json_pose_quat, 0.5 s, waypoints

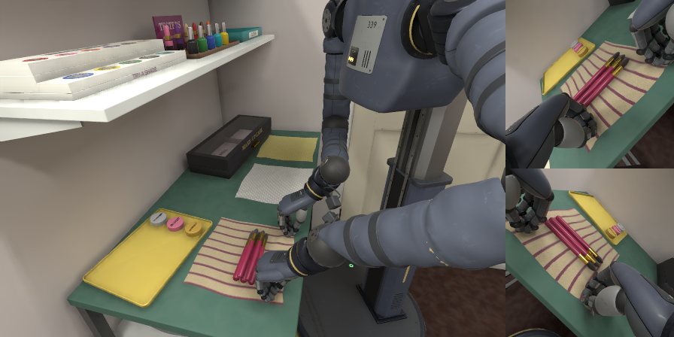R 306 77 474, 0 0 -100, 97 -23 0, 0, tips 16 46 124, 21 56 124, 4 48 125, -13 47 121, -27 50 109. L 390 242 474, 1 0 -100, -79 61 -1, 0, tips 16 -46 123, 21 -56 125, 4 -49 125, -12 -47 122, -28 -50 109. Base. Camera 476 633 1021, -11 -86 -50, -99 16 -6
{"right": {"position": [0.306, 0.077, 0.474], "rotation": [0.001, -0.784, -0.620, -0.002], "gripper": 0.000, "thumb": [0.016, 0.046, 0.124], "index": [0.021, 0.056, 0.124], "middle": [0.004, 0.048, 0.125], "ring": [-0.013, 0.047, 0.121], "little": [-0.027, 0.050, 0.109]}, "left": {"position": [0.390, 0.242, 0.474], "rotation": [0.004, -0.442, 0.897, -0.003], "gripper": 0.000, "thumb": [0.016, -0.046, 0.123], "index": [0.021, -0.056, 0.125], "middle": [0.004, -0.049, 0.125], "ring": [-0.012, -0.047, 0.122], "little": [-0.028, -0.050, 0.109]}, "base": [0.000, 0.000, 0.000]}

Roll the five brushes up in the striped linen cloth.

{"right": {"position": [0.307, 0.077, 0.487], "rotation": [0.001, -0.785, -0.620, -0.001], "thumb": [0.016, 0.054, 0.120], "index": [0.021, 0.053, 0.123], "middle": [0.004, 0.046, 0.124], "ring": [-0.013, 0.049, 0.122], "little": [-0.027, 0.052, 0.109]}, "left": {"position": [0.388, 0.244, 0.486], "rotation": [0.001, -0.442, 0.897, -0.001], "thumb": [0.016, -0.054, 0.120], "index": [0.020, -0.052, 0.123], "middle": [0.005, -0.045, 0.124], "little": [-0.027, -0.050, 0.109]}}
